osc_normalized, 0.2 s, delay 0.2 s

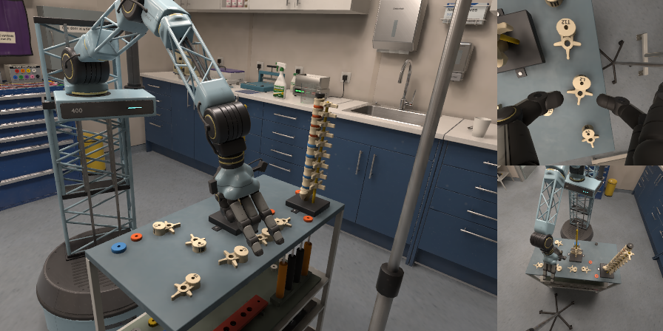R 881 238 101, 1 16 -99, 100 7 3, 52, tips 0 -39 161, 30 125 157, 0 37 163, -30 125 157. Camera 1521 -141 557, -79 49 -36, 50 86 6

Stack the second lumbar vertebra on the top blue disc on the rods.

[0.006, 0.005, -0.065, 0.000, 0.003, -0.006, 0.31, 0.000, 0.000, 0.000, 0.000, 0.000, 0.000, 0.000, 0.000, 0.000, 0.000, 0.000, 0.000]
